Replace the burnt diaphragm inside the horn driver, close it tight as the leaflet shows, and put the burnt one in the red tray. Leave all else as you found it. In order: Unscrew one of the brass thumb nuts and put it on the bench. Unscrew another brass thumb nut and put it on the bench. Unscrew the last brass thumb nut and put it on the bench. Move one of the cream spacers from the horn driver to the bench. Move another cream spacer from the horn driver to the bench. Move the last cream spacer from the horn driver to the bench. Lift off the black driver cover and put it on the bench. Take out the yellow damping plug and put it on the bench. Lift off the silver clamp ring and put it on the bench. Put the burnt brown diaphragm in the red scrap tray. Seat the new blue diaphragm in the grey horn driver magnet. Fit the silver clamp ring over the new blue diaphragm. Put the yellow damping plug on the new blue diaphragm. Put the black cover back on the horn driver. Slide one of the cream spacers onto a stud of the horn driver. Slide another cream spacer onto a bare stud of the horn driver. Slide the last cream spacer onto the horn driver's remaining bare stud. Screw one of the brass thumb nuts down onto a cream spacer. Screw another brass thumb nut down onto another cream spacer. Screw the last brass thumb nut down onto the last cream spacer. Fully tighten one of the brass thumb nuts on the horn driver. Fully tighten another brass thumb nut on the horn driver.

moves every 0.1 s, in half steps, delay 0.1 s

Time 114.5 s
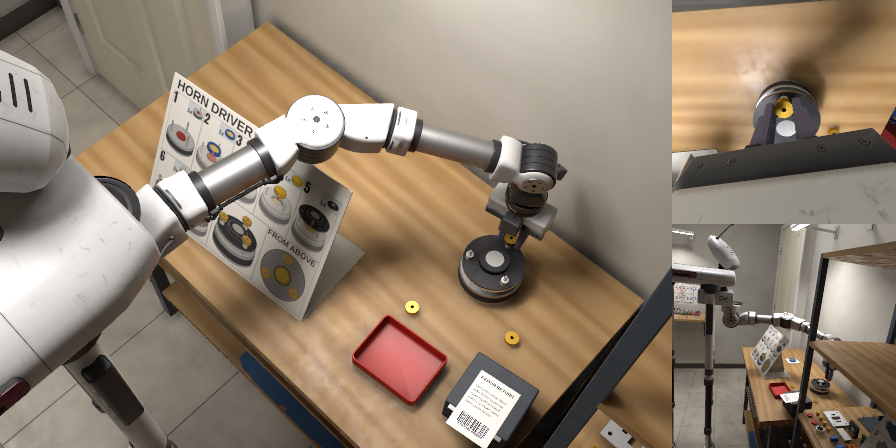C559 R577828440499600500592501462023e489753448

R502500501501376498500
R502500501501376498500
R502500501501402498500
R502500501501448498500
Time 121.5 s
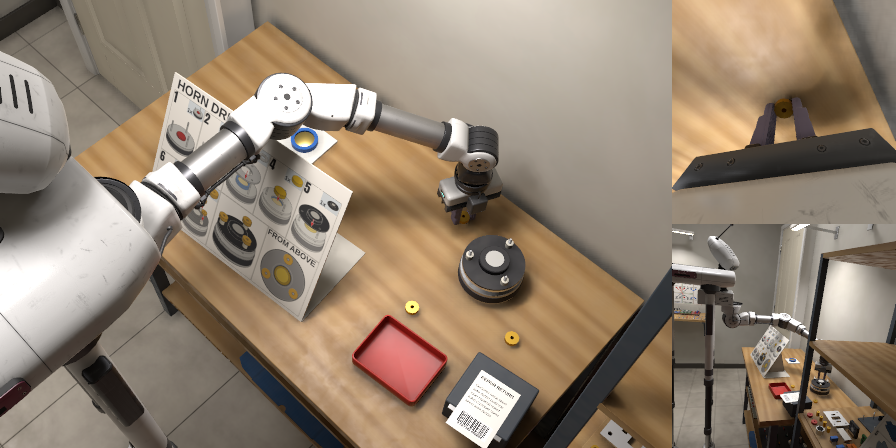C559 R559848464500600500595501532023e475759464

hold
R500500500
hold
hold
hold
R500500500500500500512
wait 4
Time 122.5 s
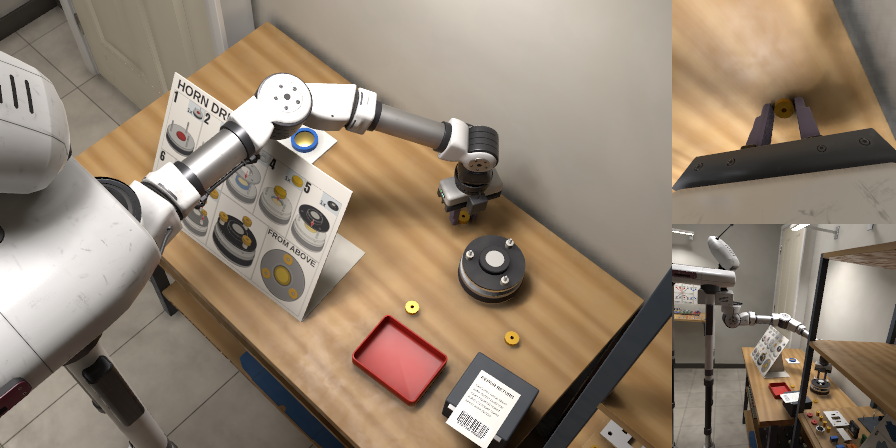C559 R559848464500600500595501532035e474759464

hold
R500494500
R500478500
R501454496501500498489
R505426485
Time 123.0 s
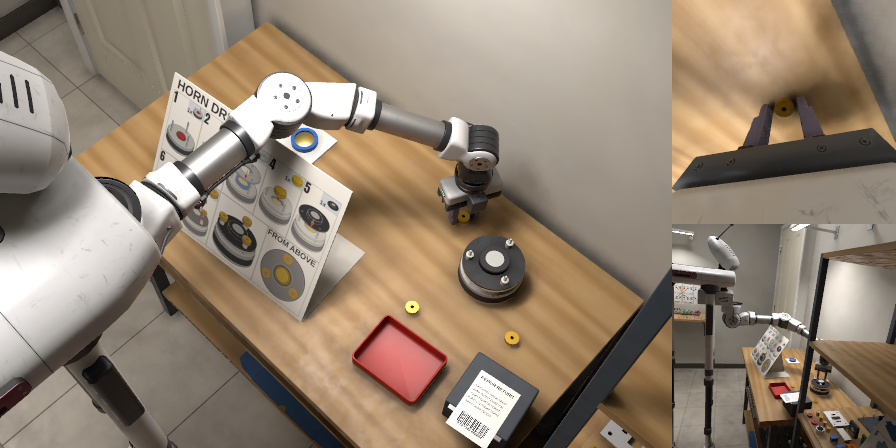C559 R559845464500600500595500532035e474756465

R510408470
R517408449
R521422429
R527438412
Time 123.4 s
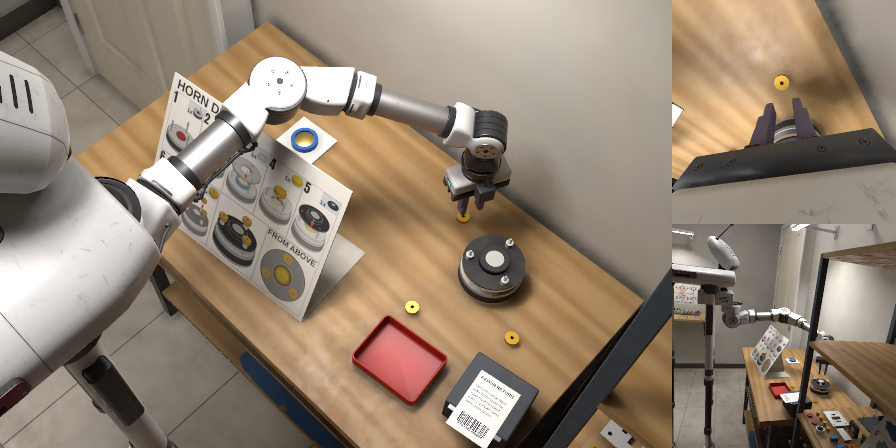C559 R561830459501600500595499532024e474748464

R530456402
R534472397
R534490395
R534506397
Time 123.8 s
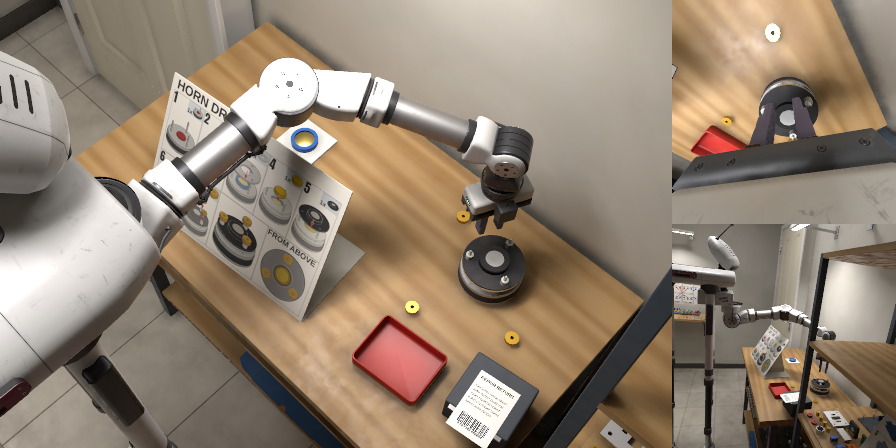C559 R568819437500600500595500532024e482743454

R527520410500502500500
R518530439
R511530468
R504520489
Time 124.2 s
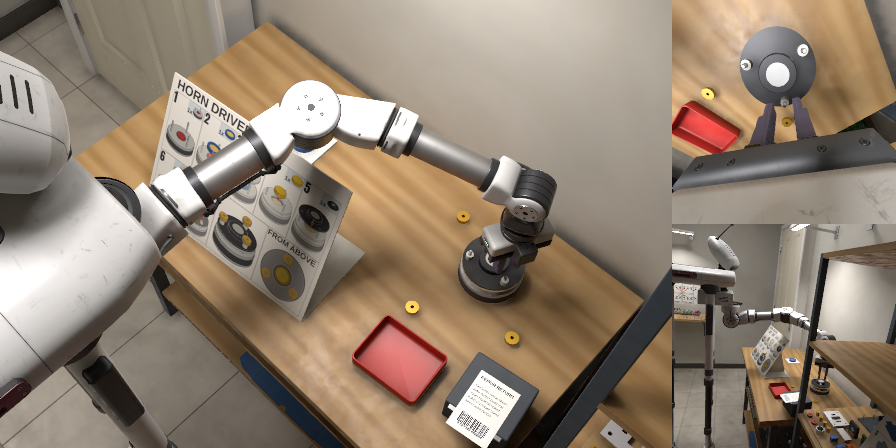C559 R573824421500600500595500531024e489746446

R501506496
hold
hold
R498512499
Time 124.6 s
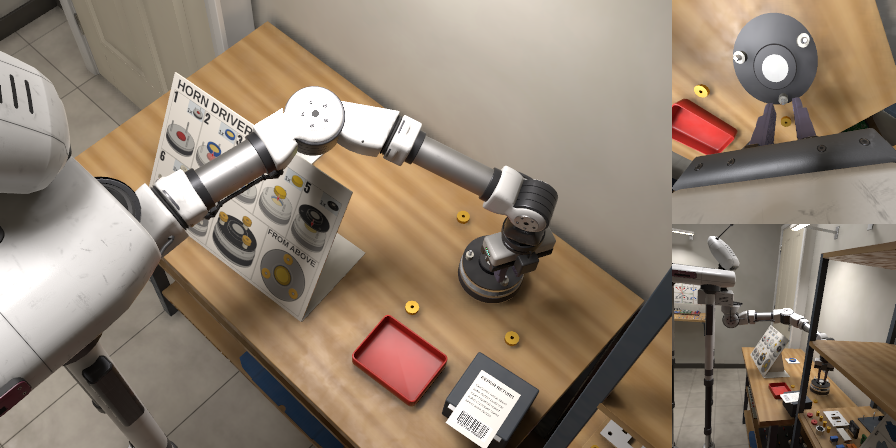C559 R573825420500600500595500531024e489746446

R498522499
R498530499
R501528498
R500524500
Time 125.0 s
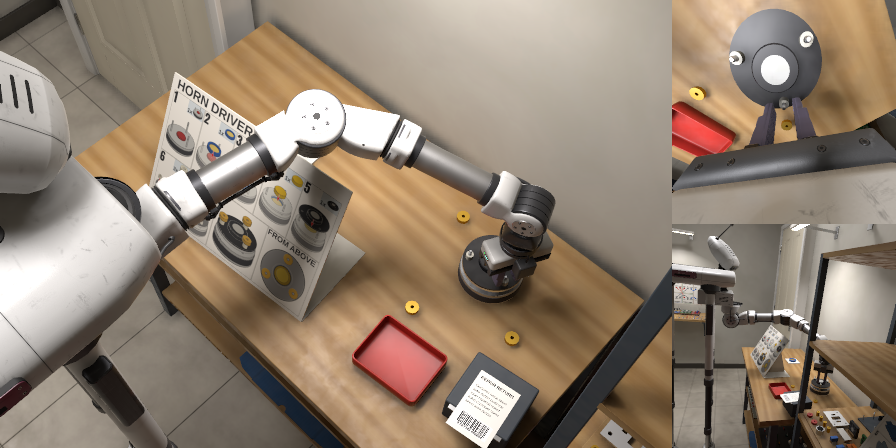C559 R573829420500600500595500531024e489748446

R500518500500498500485
hold
hold
R500500500
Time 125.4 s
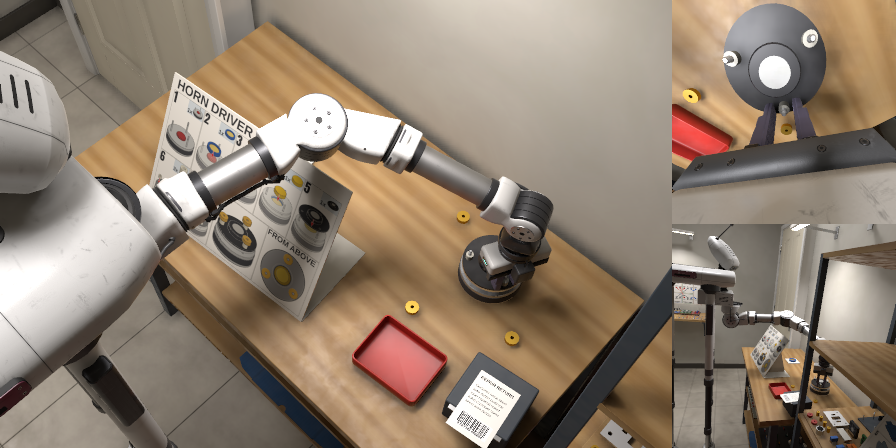C559 R573832420500600500595500532017e490750446

hold
hold
R500498500
R500488500500500500496
R500474500
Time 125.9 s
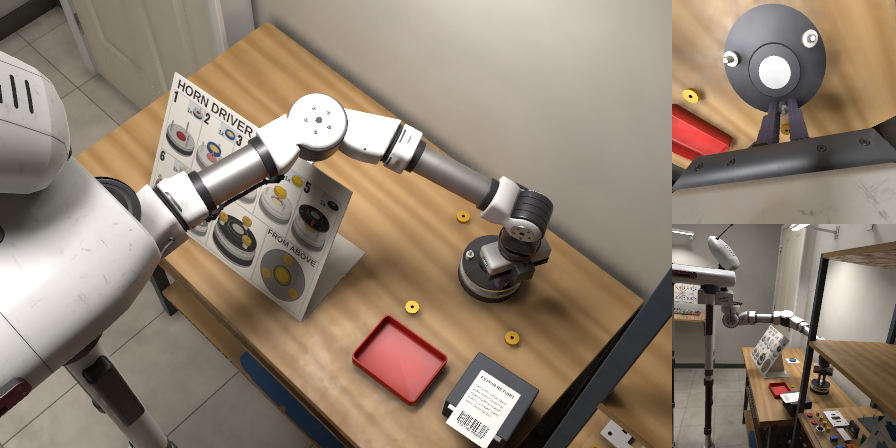C559 R573832420500600500595500532013e489750446

R500464500
R499464497500502500500
R497466491500506500500
R490474480500512500500
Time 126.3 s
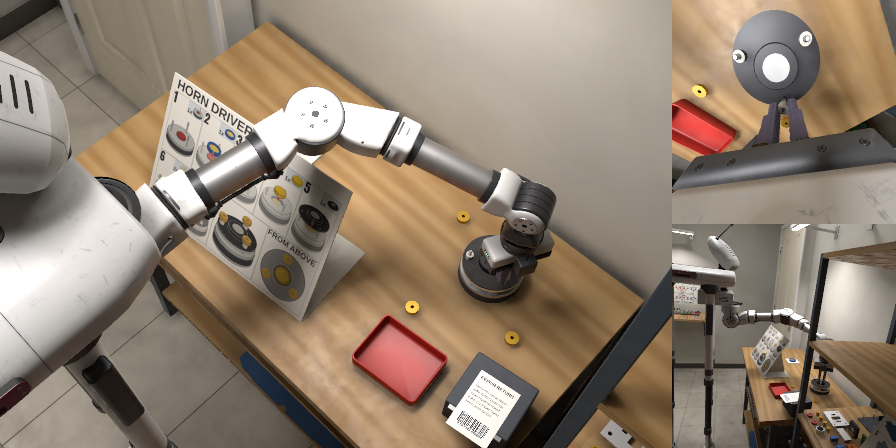C559 R572825419500600500595500530013e489746446

R480498458500524500500
R470528438499536502500
R467558428499546502500
R471576434499548502500
